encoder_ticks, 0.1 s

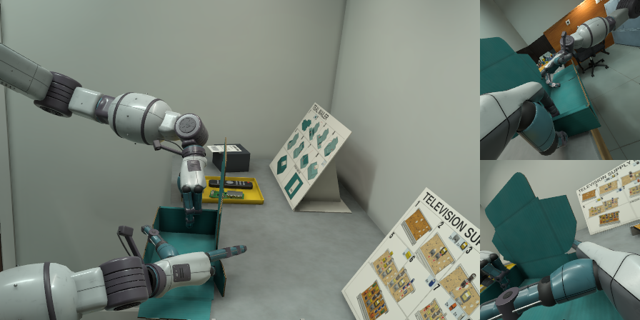R joints 13 13 -2 100 61 -43 13, 658 -114 845, 21 84 -51, 98 -17 12, 119, tips 110 -32 111, 50 177 118, 7 60 146. L joints 63 37 -62 81 99 -62 -65, 689 95 862, 1 -13 -99, 1 99 -13, 7, tips 20 -39 152, 25 -75 152, 9 -57 77. Torso joints 542. Base. Camera 461 -1100 1439, 27 91 -31, 96 -26 8
2194,2191,2025,3184,2744,1557,2198,119,110,-32,111,50,177,118,7,60,146,2760,2474,1347,2971,3170,1340,1307,7,20,-39,152,25,-75,152,9,-57,77,542,0,0,2048

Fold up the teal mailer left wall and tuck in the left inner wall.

2199,2193,2018,3164,2750,1562,2176,119,111,-33,111,36,173,125,7,72,153,2764,2470,1346,2962,3172,1331,1308,27,21,-23,153,22,-93,154,9,-54,90,541,0,0,2048
